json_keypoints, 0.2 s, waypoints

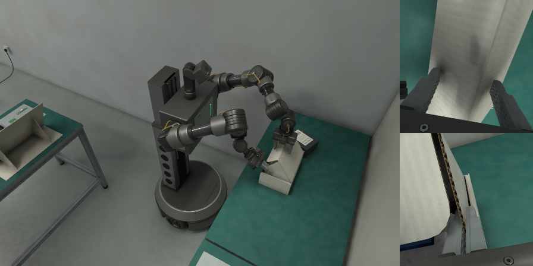R 572 -95 879, 87 -3 -49, -4 -100 -1, 2. L 591 7 954, 5 0 -100, 100 -1 5, 67. Base. Camera 710 -1060 2097, -35 61 -71, 88 47 -3
{"right": {"points": [467.1, -92.3, 936.8, 572.4, -84.2, 878.8, 571.6, -106.4, 878.4]}, "left": {"points": [584.9, 7.2, 1073.5, 634.4, 6.4, 955.9, 548.0, 7.3, 951.4]}, "base": [0.0, 0.0, 0.000]}

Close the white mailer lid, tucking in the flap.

{"right": {"points": [467.3, -92.2, 937.9, 572.8, -76.2, 879.9, 571.4, -114.4, 879.3]}, "left": {"points": [585.2, 7.8, 1071.7, 635.3, 7.1, 954.4, 549.0, 8.1, 949.4]}, "base": [0.1, 0.0, 0.000]}
